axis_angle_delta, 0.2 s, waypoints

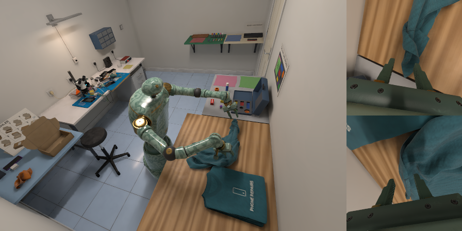R 732 -182 895, 45 23 -86, -89 8 -45, 45. L 733 216 883, 46 -23 -86, -89 -5 -46, 45. Base. Camera 722 -871 1884, -35 66 -67, 93 35 -14

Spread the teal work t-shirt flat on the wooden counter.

right position: -1.1 -0.1 3.3; rotation: 0.13 0.96 0.23 0.2
left position: -1.1 0.2 3.5; rotation: -0.40 0.89 -0.22 0.2
base: 0.0 0.0 0.0
